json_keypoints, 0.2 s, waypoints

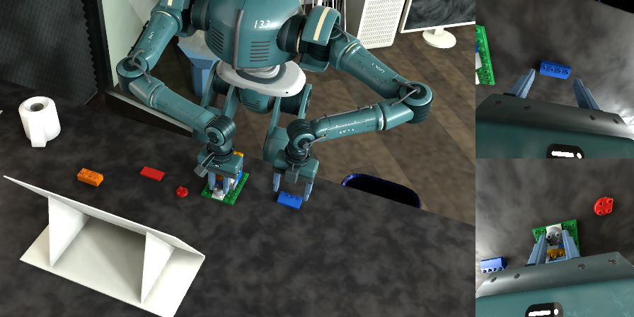R 435 77 42, 0 0 -100, 1 -100 0, 30. L 375 266 50, 1 0 -100, 0 100 0, 76. Base. Camera 1390 462 1169, -67 -24 -70, -37 93 4
{"right": {"points": [435.0, 76.7, 161.9, 434.8, 101.6, 41.9, 435.3, 51.7, 41.9]}, "left": {"points": [374.1, 266.0, 170.3, 374.6, 313.8, 50.3, 374.9, 218.2, 50.3]}, "base": [0.0, 0.0, 0.000]}

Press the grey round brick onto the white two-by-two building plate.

{"right": {"points": [433.0, 76.0, 160.9, 432.9, 85.9, 40.9, 433.0, 65.9, 40.9]}, "base": [-0.1, -0.1, 0.000]}
